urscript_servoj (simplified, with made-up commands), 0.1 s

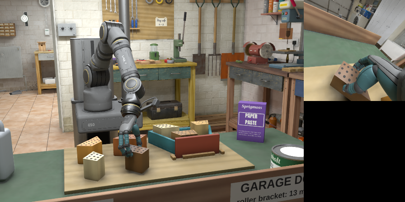R joints -19 36 -9 97 -53 23 111, 605 57 919, 21 20 -96, 69 -73 0, 43, tips 13 8 105, 18 64 105, 4 64 105. Torso joints 569. Base. Camera 1537 -127 1286, -94 25 -21, 26 97 -1
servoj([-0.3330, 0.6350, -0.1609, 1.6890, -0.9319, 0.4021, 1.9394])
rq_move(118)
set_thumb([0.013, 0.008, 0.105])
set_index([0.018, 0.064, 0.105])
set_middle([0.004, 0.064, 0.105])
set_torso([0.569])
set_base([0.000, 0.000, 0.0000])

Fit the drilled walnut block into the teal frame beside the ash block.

servoj([-0.2777, 0.5529, -0.0935, 1.6747, -0.8543, 0.4807, 1.8113])
rq_move(164)
set_thumb([0.014, 0.030, 0.102])
set_index([0.017, 0.051, 0.103])
set_middle([0.004, 0.056, 0.103])
